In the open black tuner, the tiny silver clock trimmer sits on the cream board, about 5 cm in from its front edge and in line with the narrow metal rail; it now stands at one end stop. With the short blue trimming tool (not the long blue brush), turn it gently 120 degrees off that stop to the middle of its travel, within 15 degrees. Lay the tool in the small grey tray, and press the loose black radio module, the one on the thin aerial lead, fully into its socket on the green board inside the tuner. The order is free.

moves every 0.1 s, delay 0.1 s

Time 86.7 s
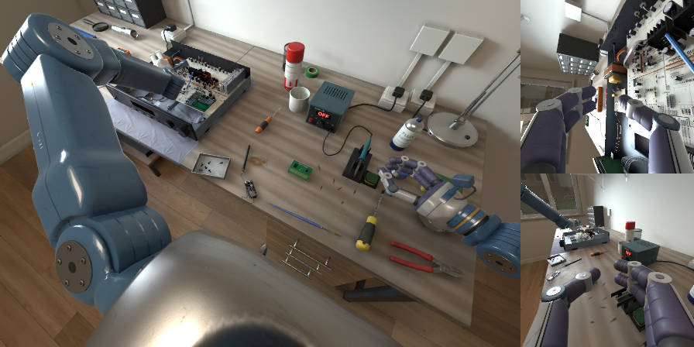C559 R571604318445517582583500556019t500482645i512517647m488518647e599519234 L404619443459530586523595478030t500524645i512477646m488476646e410546330

L503501490488504527500t500498500i500503500m500503500
L502500491490504522500t500501500i500501500m500501500
L499499493494502514500
L497498496i500499500
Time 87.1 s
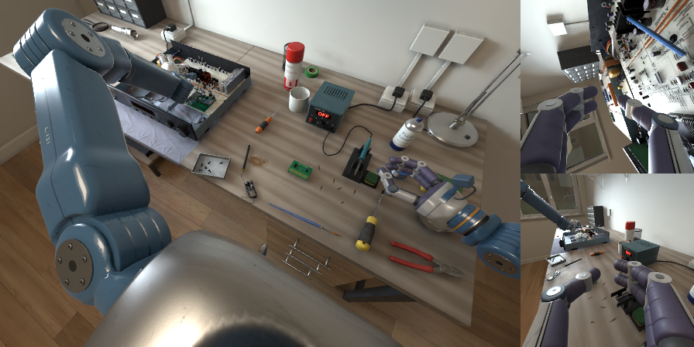C559 R571604318445517582583500556019t500482645i512517647m488518647e599519234 L407620440454527584486592463028t500524645i512478646m488478646e415545332

hold
hold
hold
L498497497499496495500t500499500i500501500m500501500
L499497497497492490500t500495499i500504499m500504499
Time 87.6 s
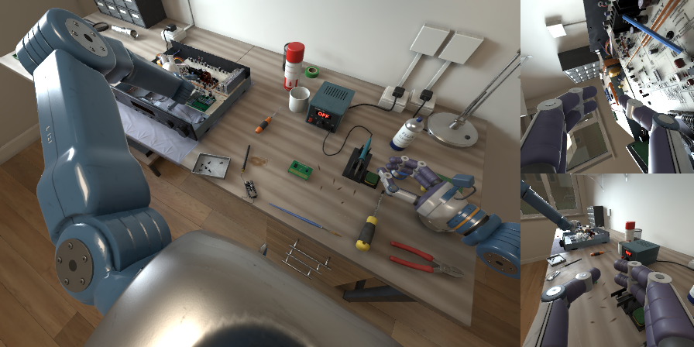C559 R571604318445517582583500556019t500482645i512517647m488518647e599519234 L407620440454527584485592462029t500524645i512478646m488478646e415545333

L501496498495487484500t500499500i500501500m500501500
L503496498494483479500t500496499i500503499m500503499
L505496498494481476500t500500501i500500501m500500501
L507497497494481475500t500497500i500502500m500502500
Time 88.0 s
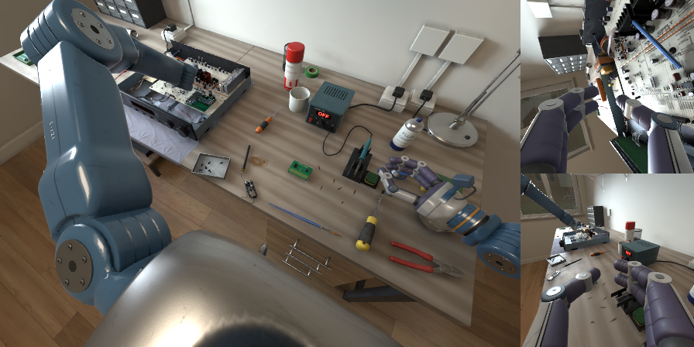C559 R571604318445517582583500556019t500482645i512517647m488518647e599519234 L408620440447546571518588456023t500521645i512480646m488480646e423541334

L508498497494481474500t500500501i500500501m500500501
L508498497495483473500t500496499i500503499m500503499
L509501497497485472500t500499500i500501500m500501500
L510504496498486471500t500496499i500504499m500504499
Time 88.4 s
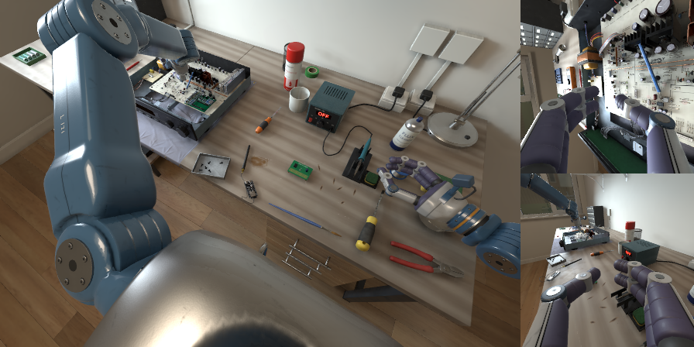C559 R571604318445517582583500556019t500482645i512517647m488518647e599519234 L412620441451567556554573459021t500519645i512481646m488481646e428540335

L511508496498487471500t500500501i500500501m500500501
L512511496499488471500t500497499i500502499m500502499
L512511496500490474500t500500501i500500501m500500501
L509509496500492480500t500496499i500503499m500503499
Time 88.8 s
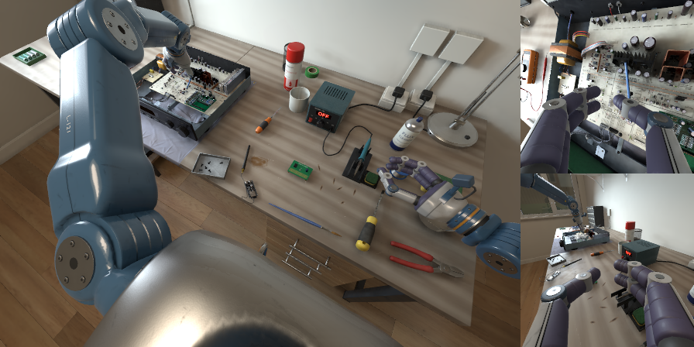C559 R571604318445517582583500556019t500482645i512517647m488518647e599519234 L419625442477586546588538472016t500516645i512483646m488484646e428544336

L506506495500494485500t500500501i500501500m500500501
L504504494500496490500i500501500
Lt500502501
hold
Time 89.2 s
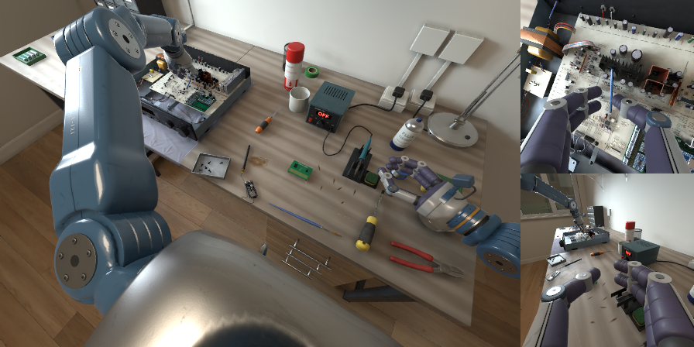C559 R571604318445517582583500556019t500482645i512517647m488518647e599519234 L423628443491589545595521478015t500516645i512484646m488484647e427546337

L497498493500499500500
hold
hold
L497503493
L497507493
